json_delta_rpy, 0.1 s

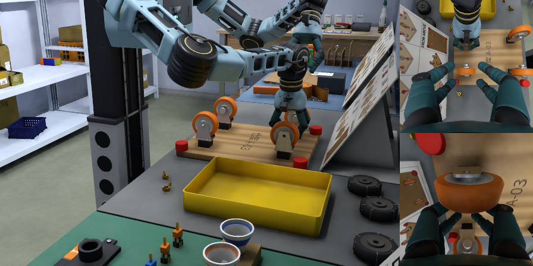R 466 -40 912, 1 12 -99, -100 1 -1, 18, tips 18 -17 131, 19 17 131, -19 17 131, -19 -17 131. L 467 95 1077, -1 -53 -85, -100 1 0, 40, tips 18 28 131, 19 -28 131, -19 -27 131, -19 28 131. Base. Camera 658 -1171 1316, -35 87 -34, 93 37 -1

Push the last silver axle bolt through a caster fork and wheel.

{"right": {"grip": 0.11, "thumb": {"thumb_x": 0.0, "thumb_y": 4.9, "thumb_z": 0.1}, "index": {"index_x": 0.0, "index_y": -5.4, "index_z": -0.3}, "middle": {"middle_x": 0.0, "middle_y": -5.1, "middle_z": -0.3}, "ring": {"ring_x": 0.0, "ring_y": 6.0, "ring_z": -0.1}}}
